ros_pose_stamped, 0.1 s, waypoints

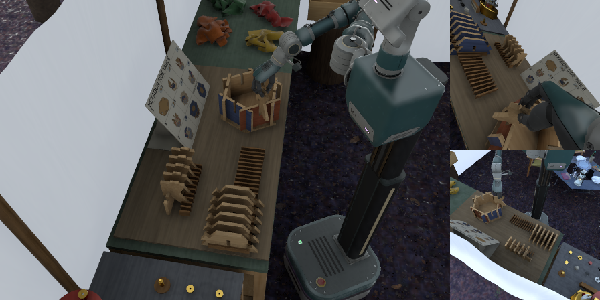R 221 -427 1041, 1 0 -100, 100 0 1, 7, tips 14 35 125, 24 56 126, 6 58 125, -10 43 56, -22 42 51. Base. Camera 739 680 2191, -18 -60 -78, -94 34 -4
pose: {position: {x: 0.2213, y: -0.4272, z: 1.0411}, orientation: {x: 0.707, y: 0.707, z: 0.004, w: 0.003}}
gripper: {position: 0.0068}
thumb: {thumb_x: 0.0145, thumb_y: 0.0349, thumb_z: 0.1247}
index: {index_x: 0.0244, index_y: 0.0557, index_z: 0.1260}
middle: {middle_x: 0.0063, middle_y: 0.0577, middle_z: 0.1250}
ring: {ring_x: -0.0102, ring_y: 0.0430, ring_z: 0.0560}
little: {little_x: -0.0219, little_y: 0.0415, little_z: 0.0508}
base: {forward: 0.0000, left: 0.0000, turn_left: 0.000}

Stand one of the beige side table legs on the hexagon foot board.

pose: {position: {x: 0.2222, y: -0.4285, z: 1.0340}, orientation: {x: 0.728, y: 0.686, z: 0.010, w: 0.003}}
gripper: {position: 0.0000}
thumb: {thumb_x: 0.0181, thumb_y: 0.0529, thumb_z: 0.1186}
index: {index_x: 0.0222, index_y: 0.0454, index_z: 0.1223}
middle: {middle_x: 0.0057, middle_y: 0.0499, middle_z: 0.1212}
ring: {ring_x: -0.0096, ring_y: 0.0417, ring_z: 0.0563}
little: {little_x: -0.0212, little_y: 0.0407, little_z: 0.0513}
base: {forward: -0.0006, left: -0.0001, turn_left: 0.000}
